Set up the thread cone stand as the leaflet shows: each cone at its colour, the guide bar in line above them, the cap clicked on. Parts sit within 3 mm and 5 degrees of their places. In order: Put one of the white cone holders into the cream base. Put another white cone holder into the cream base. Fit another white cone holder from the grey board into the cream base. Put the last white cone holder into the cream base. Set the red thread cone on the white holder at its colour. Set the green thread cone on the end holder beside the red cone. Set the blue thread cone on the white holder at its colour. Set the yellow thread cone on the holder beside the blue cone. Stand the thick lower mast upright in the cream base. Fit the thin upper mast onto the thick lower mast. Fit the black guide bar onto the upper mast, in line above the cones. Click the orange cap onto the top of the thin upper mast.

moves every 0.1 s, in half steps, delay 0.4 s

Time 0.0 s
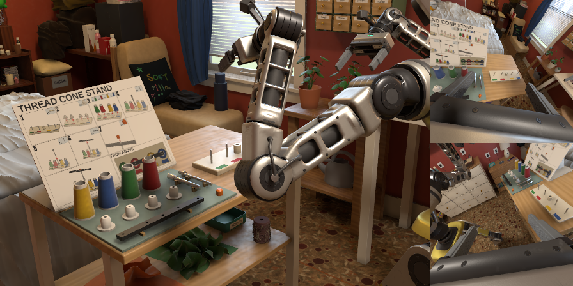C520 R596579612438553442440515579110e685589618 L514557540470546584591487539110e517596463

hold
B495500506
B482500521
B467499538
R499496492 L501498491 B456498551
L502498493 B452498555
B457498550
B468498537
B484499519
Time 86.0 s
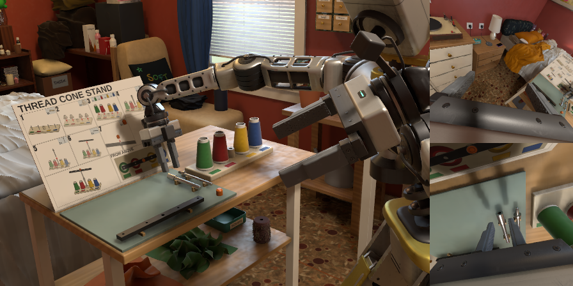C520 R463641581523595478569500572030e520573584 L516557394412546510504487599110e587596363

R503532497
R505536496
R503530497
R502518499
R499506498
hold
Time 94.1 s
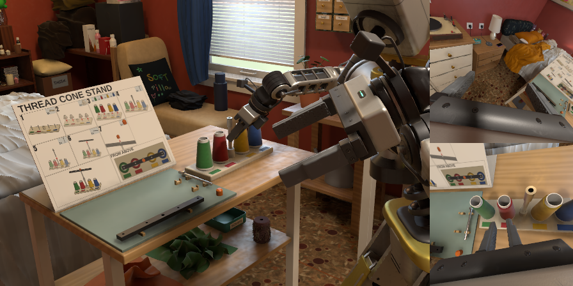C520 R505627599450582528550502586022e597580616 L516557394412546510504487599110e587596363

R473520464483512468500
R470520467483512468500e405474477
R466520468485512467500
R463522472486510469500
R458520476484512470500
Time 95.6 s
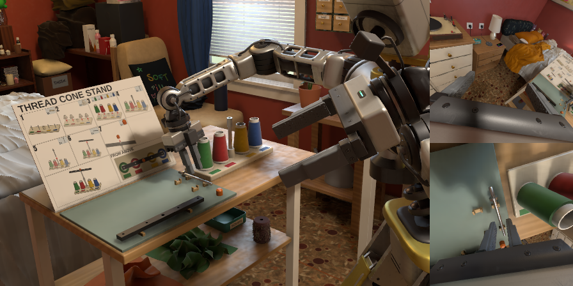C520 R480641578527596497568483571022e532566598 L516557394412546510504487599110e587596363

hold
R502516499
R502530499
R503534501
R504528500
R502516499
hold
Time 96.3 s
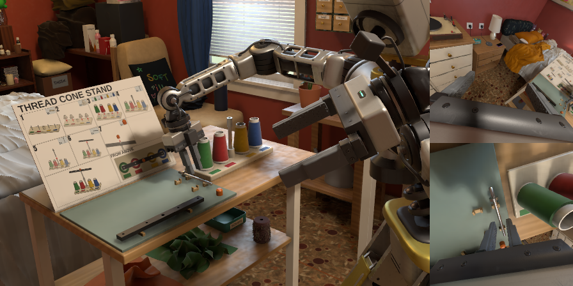C520 R480642578526596497568484571022e531566598 L516557394412546510504487599110e587596363

hold
R500500500499500503478
hold
R500500500500500500500
hold
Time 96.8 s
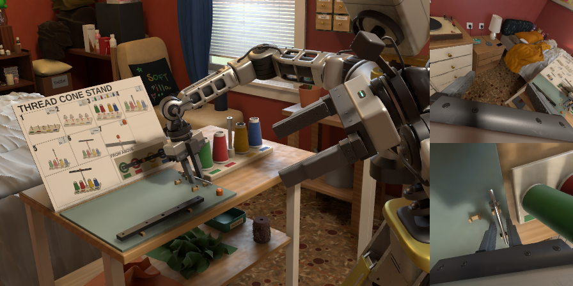C520 R481648578527596497568484571022e531569597 L516557394412546510504487599110e587596363

hold
hold
R500478500501500504500
R498450501502498506500
R497424503504496509500
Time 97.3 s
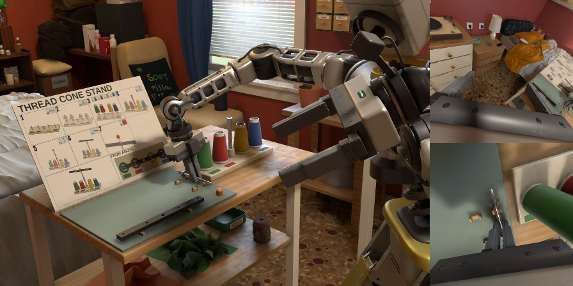C520 R481648578526597497568484571007e531569598 L516557394412546510504487599110e587596363

R500410504507496512500e529452519
R503408514510494520500
R509418522512490525500
R514438529516490528500
R515456533516490530500
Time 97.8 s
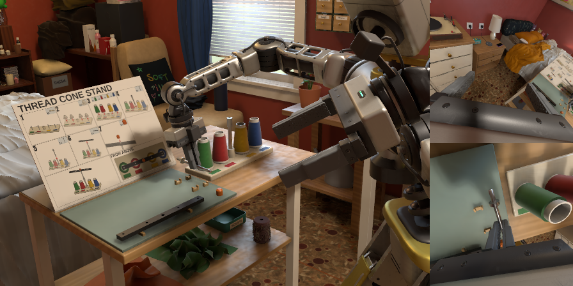C520 R480636579520598499568487572007e534564600 L516557394412546510504487599110e587596363

R515468533514490531500
R516472535514490531500
R518476534516488530500
R518480534516488530500
R518482534514490531500
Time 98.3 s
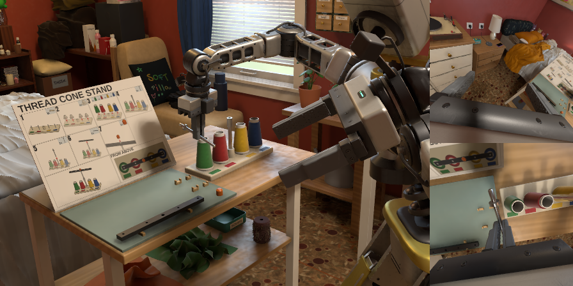C520 R483618586493599513564494577007e550557609 L516557394412546510504487599110e587596363

R520482535514490531500
R520480535514490531500
R518478534514490531500
R518478534516488530500
R520480533516488530500
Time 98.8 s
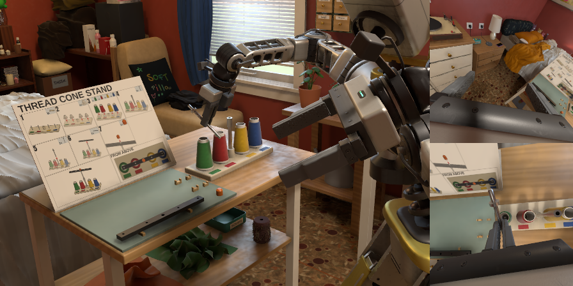C520 R489611596460588526555501583007e574566618 L516557394412546510504487599110e587596363

R521480532514490531500
R521478531514490531500e583556476
R521478531514490531500
R519478531514490531500
R521478532514490531500
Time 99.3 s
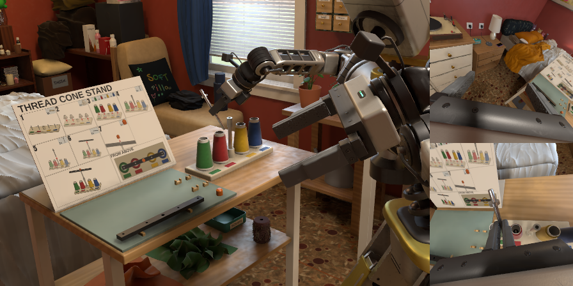C520 R494605606433567531546504589007e596580617 L516557394412546510504487599110e587596363

R523478532514488531500
R523482530514488531500
R520488529516490528500
R515498522511494522500
R512504515506496515500
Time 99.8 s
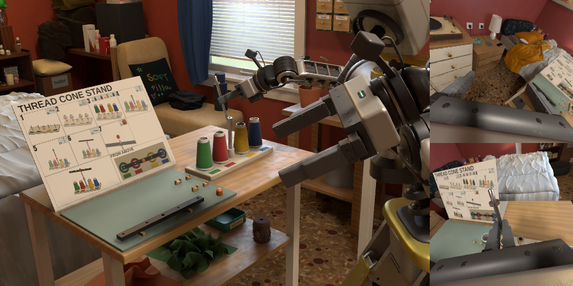C520 R500599613416543532536503593006e613590609 L516557394412546510504487599110e587596363

R507504508504498509500
hold
hold
hold
hold
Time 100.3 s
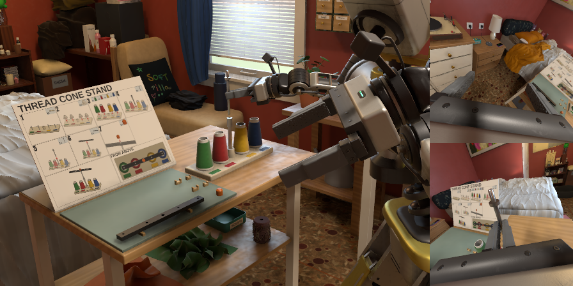C520 R504598620407522529530500596006e626597598 L516557394412546510504487599110e587596363

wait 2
R500506500
R500514500
R501516502
R501518502
R500524500
R499530498
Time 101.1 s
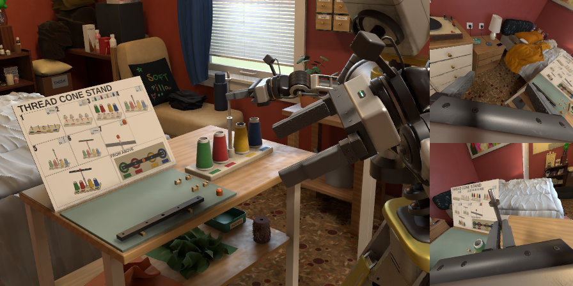C520 R504599620407521529530500596006e627598597 L516557394412546510504487599110e587596363

R500526500
R502518499
R502510499
hold
hold
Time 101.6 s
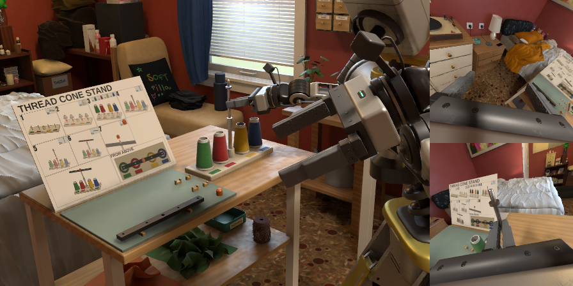C520 R504606620407521529530500596006e627602595 L516557394412546510504487599110e587596363

R500500500500498500523
hold
hold
hold
hold
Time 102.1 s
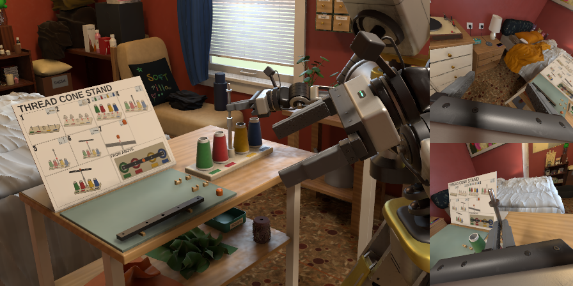C520 R504607620406521529529500596007e627602594 L516557394412546510504487599110e587596363

hold
R522496491501496497500
R541494477502490493514
R529504450504482488500
R503518421504474483500
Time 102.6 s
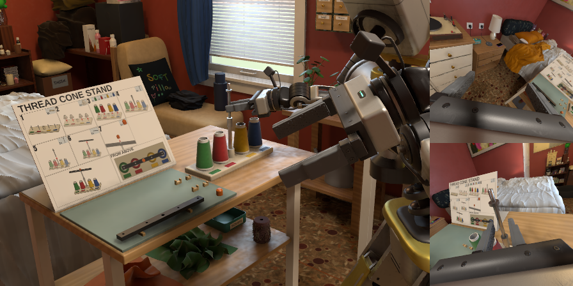C520 R504607620406521528529500596029e627602594 L516557394412546510504487599110e587596363

R475528409505468481500
R454534406505468481500
R446540403503468481500
R446540403503468481500
R449538404505468481500
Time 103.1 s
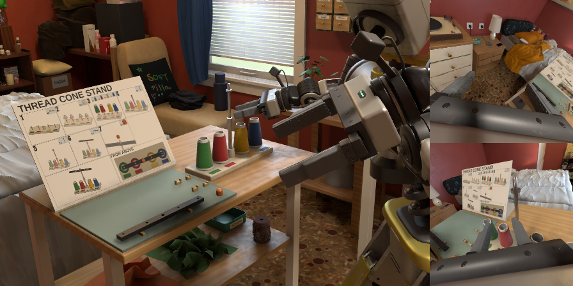C520 R509609606406530513513495599044e634589595 L516557394412546510504487599110e587596363

R449538404505470481500
R450538406505470481500e369452550
R450538408505468481500e351430537
R451538403505468479500
R451536403505468481500e348450498 Le498500501
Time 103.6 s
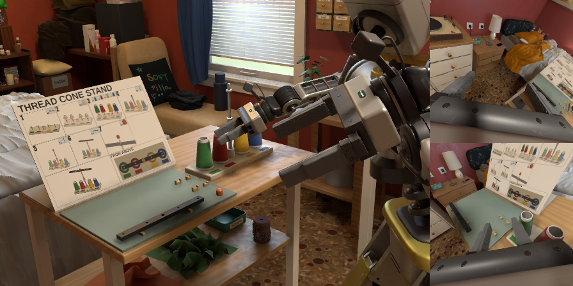C520 R495620580413547487481491598043e613585611 L516557394412546510504487599110e587596363

R451538403503468481500e359472481
R453540403503468481500e366488467
R452534407505470481500e376490454
R456532412503470481500e388486445
R464526430503476486500e413490448
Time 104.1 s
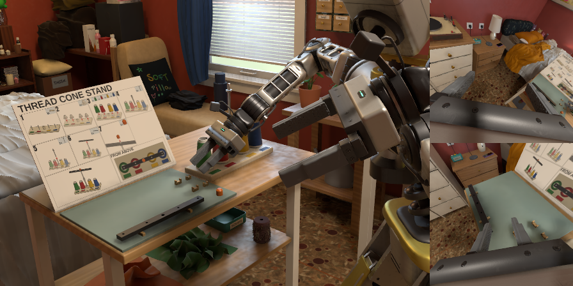C520 R479632551432564464449494586043e565569616 L516557394412546510504487599110e587596363

R474518450503482490500e441494461
R488508475
R497504493
hold
hold
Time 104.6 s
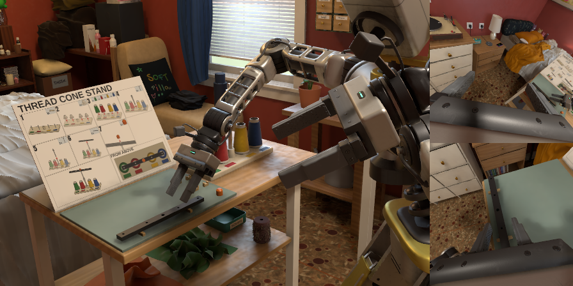C520 R469639531452574453430500571043e541567605 L516558394412546510504487599110e587596363

hold
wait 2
R495514498
R491530495
R493536492
R493530494
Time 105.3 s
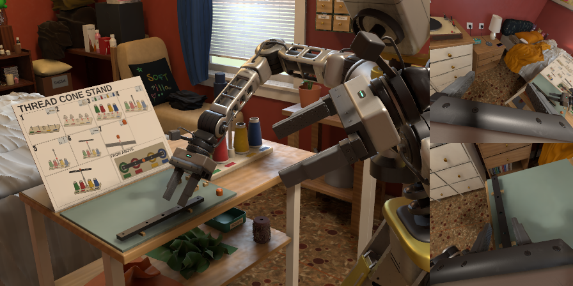C520 R468640529454574452428500570043e537567603 L516557394412546510504487599110e587596363

R497518497
R497506499
hold
R500500500500500500460
R501500502500500500460
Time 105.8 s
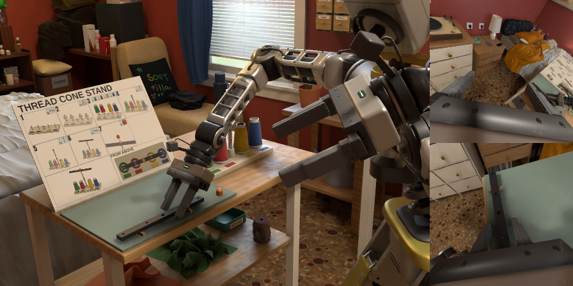C520 R466647527454574452428501570043e534570600 L516557394412546510504487599110e587596363

R501500502500500500477
hold
hold
hold
hold
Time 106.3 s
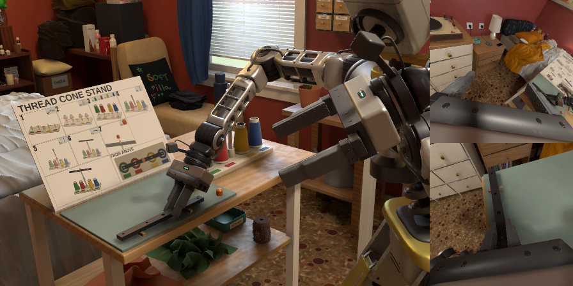C520 R466648527454574452428501570019e534571600 L516557394412546510504487599110e587596363

hold
R500476500
R501448502
R506424510
R512412525e538456526
R524418551
R536434570502498499500
R541446581
R542454584
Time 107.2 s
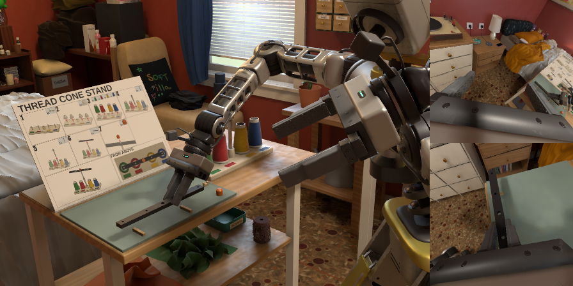C520 R467638528454574452428500570019e537566602 L516557394412546510504487599110e587596363

R543456586
R544456588
R544458588
R542458589
R542456589500498500500
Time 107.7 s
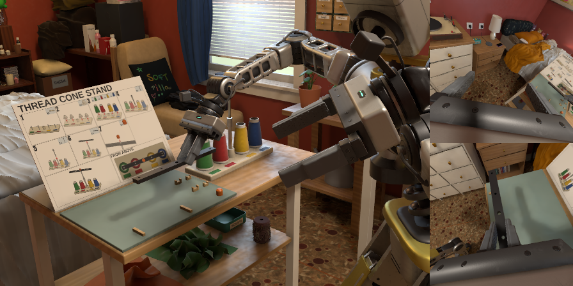C520 R477618550454575452428500569019e564565616 L516557394412546510504487599110e587596363

R544456588
R542456589
R542456591
R542456591e530524495
R542456589
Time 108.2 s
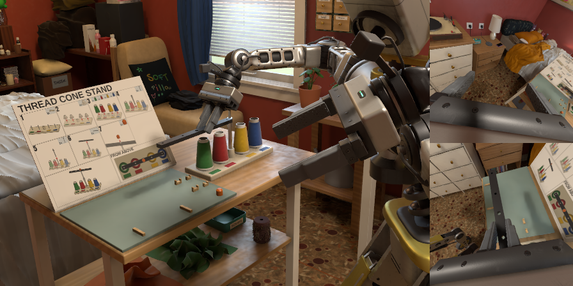C520 R488607571454574452427500569019e582571618 L516557394412546510504487599110e587596363

R542456589
R542458591
R542458589
R540464585
R531482567
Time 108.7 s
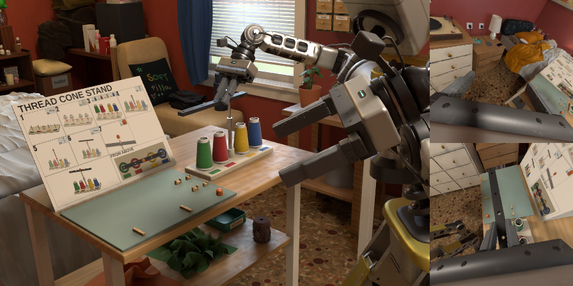C520 R500595595454574451427500568019e593577617 L516557394412546510504487599110e587596363

R521500548501500497500
R510504526
R504502509500500500500
hold
hold
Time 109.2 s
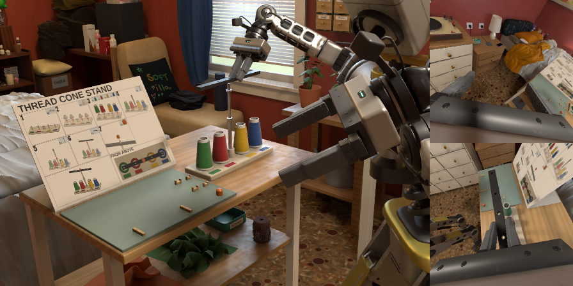C520 R511585617454574451427500568019e594577617 L516557394412546510504487599110e587596363

hold
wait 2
R490502508
R481504516
R484510513
R493514505
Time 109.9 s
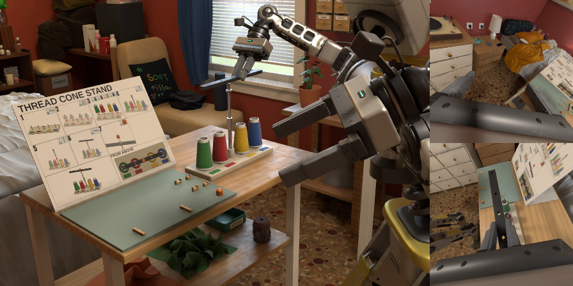C520 R512586621455574451427500568019e594577617 L516557394412546510504487599110e587596363

R498516501e504508499
R500520500e506512498
R500524500e504512499
R500522500498500501500e506508498
R500512500e506500500
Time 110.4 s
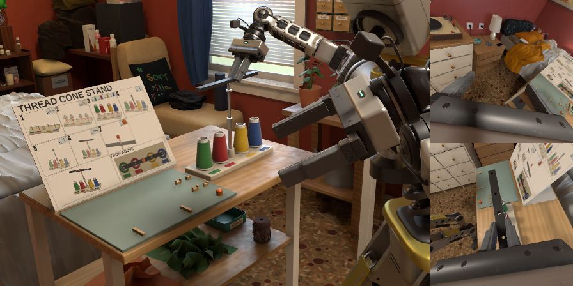C520 R509588623455575451427500568019e592575618 L516557394412546510504487599110e587596363

Re502502499
hold
hold
hold
R500500500500500500523
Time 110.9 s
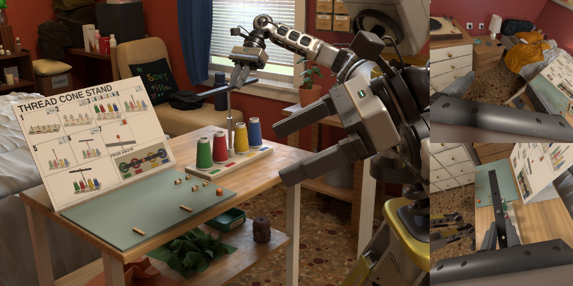C520 R509593623454574450427500568019e594577617 L516557394412546510504487599110e587596363

hold
hold
hold
hold
hold
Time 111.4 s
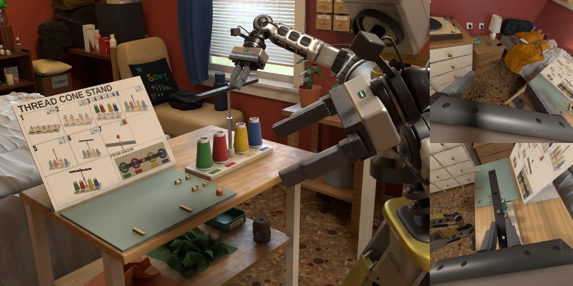C520 R509593623454574451427500568024e593578617 L516557394412546510504487599110e587596363

R504478505
R511454511
R516430517
R517420515502502499497
R515442490502504499500
R510478460501506497500
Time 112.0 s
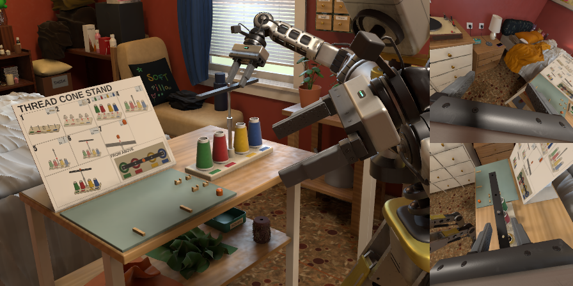C520 R510590624454574451427500568042e593577617 L516557394412546510504487599110e587596363

R504518438499506498500
R498548425500506500500
R496562420502506499500e544540487
R496564420502506499500e540534486
R494564421499506498500e533528487
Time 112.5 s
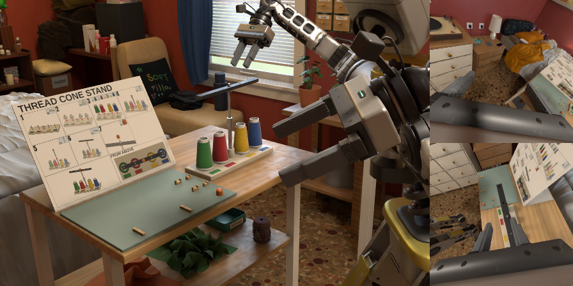C520 R514578618453575453430500571039e593577617 L516557394412546510504487599110e587596363

R496564420499506498500
R495564418500506500500
R496564420500508500500
R494564421500508500500e514506492
R491566424499506498500e504500499
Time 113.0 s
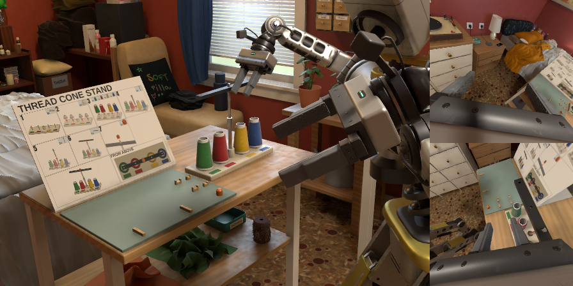C520 R513594598452576457434500575039e602584615 L516557394412546510504487599110e587596363

R486568428500506500500e493492503
R482572432502506499500e478484511
R474576439502506499500e457474517
R466580447502506499500e438460522
R461580455502506499500e417446524
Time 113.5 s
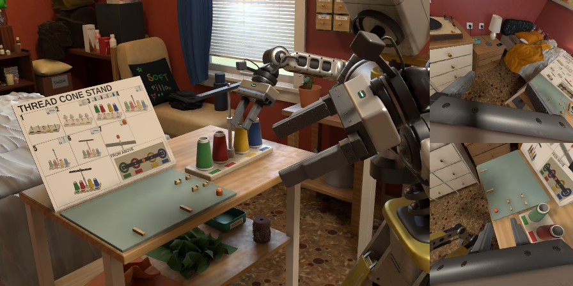C520 R511612577449577461439501579039e607586612 L516557394412546510504487599110e587596363

R459578462502506499500e402448519
R466564473499504498500e413466509
R476546482e436484502
R486524493500502500500
R495508498
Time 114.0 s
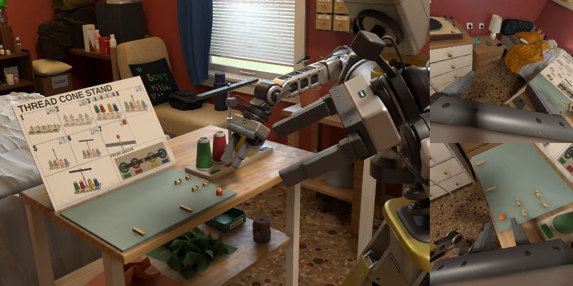C520 R502633562448578465444500583039e593576617 L516557394412546510504487599110e587596363

hold
hold
hold
hold
hold
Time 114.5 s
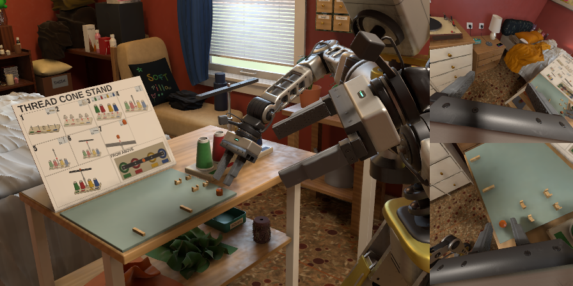C520 R497641558448578465445501584039e579572618 L516557394412546510504487599110e587596363

R495514498
R489526494
R489530494e470502495
R491526495e479506495
R495516498
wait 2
R500500500501500502461
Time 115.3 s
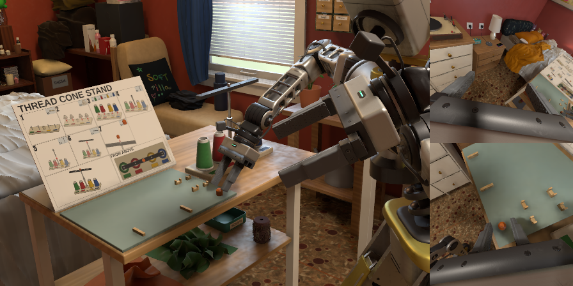C520 R496646557448578466445500584039e574571618 L516558394412546510504487599110e587596363

hold
hold
hold
hold
hold
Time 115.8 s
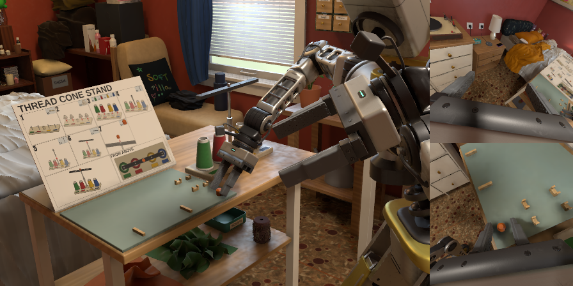C520 R495648557447578466445500584017e572572618 L516557394412546510504487599110e586596363

R500476500
R500448500500502500500
R500424500500504500500
R500406500499506498500
R500398500499506498500
R499396503500506500500
R500398515500508500500
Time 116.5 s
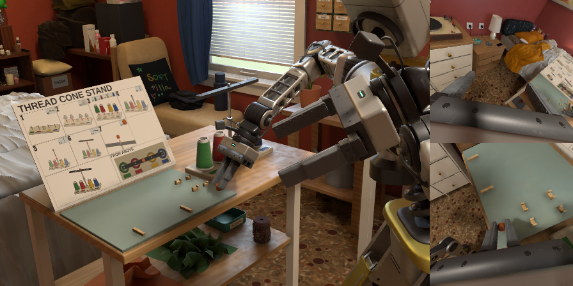C520 R495642557447578466446500584017e575572618 L516557394412546510504487599110e586596363

R502402532500510500500
R506416553500514500500
R509432576500520500500
R510446591500522500500
R513456598500522500500
